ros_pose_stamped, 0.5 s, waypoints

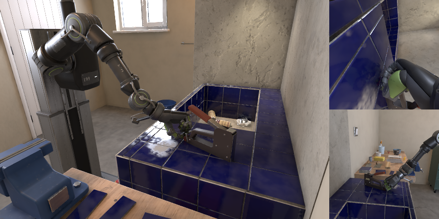R 628 -93 7, 60 -23 -77, 40 91 4, 0, tips 18 43 97, 22 56 95, 6 50 66, -12 46 60, -26 44 54. Camera 845 -695 364, -41 84 -36, 90 43 -3
pose: {position: {x: 0.6279, y: -0.0933, z: 0.0066}, orientation: {x: 0.201, y: 0.918, z: -0.049, w: 0.338}}
gripper: {position: 0.0000}
thumb: {thumb_x: 0.0184, thumb_y: 0.0431, thumb_z: 0.0969}
index: {index_x: 0.0224, index_y: 0.0563, index_z: 0.0950}
middle: {middle_x: 0.0065, middle_y: 0.0499, middle_z: 0.0659}
ring: {ring_x: -0.0119, ring_y: 0.0464, ring_z: 0.0596}
little: {little_x: -0.0258, little_y: 0.0440, little_z: 0.0544}

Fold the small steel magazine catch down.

pose: {position: {x: 0.6250, y: -0.0912, z: 0.0172}, orientation: {x: 0.198, y: 0.903, z: -0.056, w: 0.377}}
thumb: {thumb_x: 0.0186, thumb_y: 0.0451, thumb_z: 0.0957}
index: {index_x: 0.0223, index_y: 0.0547, index_z: 0.0943}
middle: {middle_x: 0.0064, middle_y: 0.0498, middle_z: 0.0657}
ring: {ring_x: -0.0120, ring_y: 0.0464, ring_z: 0.0599}
